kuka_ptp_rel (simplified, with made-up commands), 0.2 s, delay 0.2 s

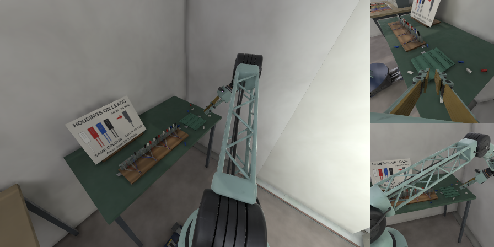R joints 68 72 55 37 84 -129, 558 -759 92, 41 59 -69, 75 -65 -11, 19. Torso joints 181. Camera 35 145 820, 49 -58 -65, -76 -64 0

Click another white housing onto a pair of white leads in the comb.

PTP_REL {A1 0.61, A2 1.79, A3 -3.19, A4 0.01, A5 0.18, A6 -0.25}
